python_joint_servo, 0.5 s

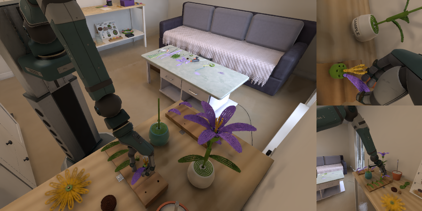R joints 18 51 102 -17 -39, 646 -204 931, 9 -43 -90, 98 20 0, 20, tips 15 28 125, 24 64 126, 7 62 126. Torso joints 757. Base. Camera 823 -403 1443, -35 66 -66, 88 47 -1
arm.servo_j([0.320, 0.896, 1.772, -0.296, -0.678])
arm.gripper.move(0.020)
arm.move_thumb(0.015, 0.028, 0.125)
arm.move_index(0.024, 0.064, 0.126)
arm.move_middle(0.007, 0.062, 0.126)
torso.move(0.757)
base.move(0.000, 0.000, 0.000)

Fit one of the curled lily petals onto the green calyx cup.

arm.servo_j([0.320, 0.897, 1.771, -0.295, -0.678])
arm.gripper.move(0.031)
arm.move_thumb(0.015, 0.023, 0.125)
arm.move_index(0.024, 0.069, 0.126)
arm.move_middle(0.007, 0.069, 0.126)
